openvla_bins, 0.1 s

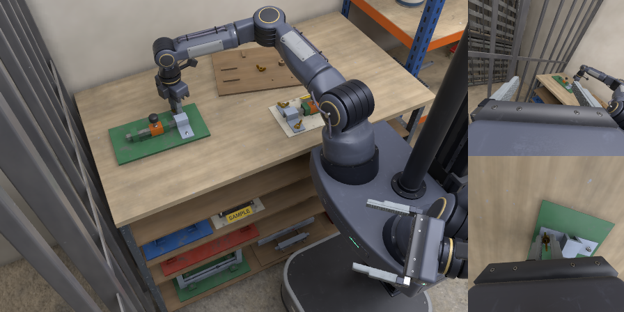R -190 -157 1394, 4 64 77, 70 53 -48, 15. L 240 144 765, -93 -21 32, 31 -89 33, 110. Base. Camera 1003, -4 -64 -77

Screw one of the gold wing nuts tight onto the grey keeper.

128 128 128 130 152 157 0 128 128 128 128 128 128 255 128 128 128
